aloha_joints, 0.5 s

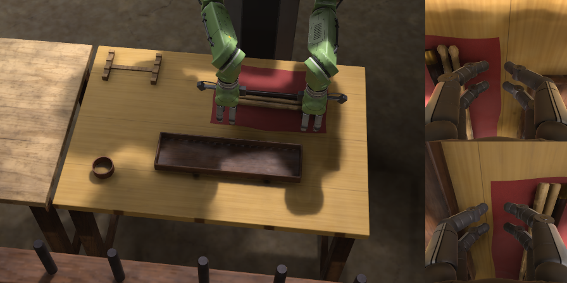R joints -18 4 30 61 141 116 -21, 502 -59 44, 0 0 -100, -100 0 0, 23, tips 18 -19 147, 18 19 147, -18 19 146, -18 -19 146. L joints -1 -6 43 57 143 114 -37, 501 190 44, 0 -1 -100, 100 0 0, 22, tips 18 19 147, 18 -19 146, -18 -19 147, -18 19 147. Torso joints 748. Base. Camera 1654 54 1589, -56 -8 -83, -13 99 -1
[-0.015, -0.104, 0.747, 0.988, 2.489, 1.991, -0.644, 0.17, 0.018, 0.019, 0.147, 0.018, -0.019, 0.146, -0.018, -0.019, 0.147, -0.018, 0.019, 0.147, -0.316, 0.065, 0.524, 1.067, 2.466, 2.028, -0.358, 0.18, 0.018, -0.019, 0.147, 0.018, 0.019, 0.147, -0.018, 0.019, 0.146, -0.018, -0.019, 0.146, 0.748, 0.000, 0.000, 0.000]

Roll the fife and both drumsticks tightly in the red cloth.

[-0.014, -0.119, 0.698, 0.997, 2.529, 1.913, -0.605, 0.18, 0.018, 0.019, 0.147, 0.018, -0.019, 0.146, -0.018, -0.019, 0.146, -0.018, 0.019, 0.146, -0.323, 0.050, 0.479, 1.072, 2.509, 1.947, -0.308, 0.18, 0.018, -0.019, 0.147, 0.018, 0.019, 0.147, -0.018, 0.019, 0.146, -0.018, -0.019, 0.146, 0.748, 0.000, 0.000, 0.000]
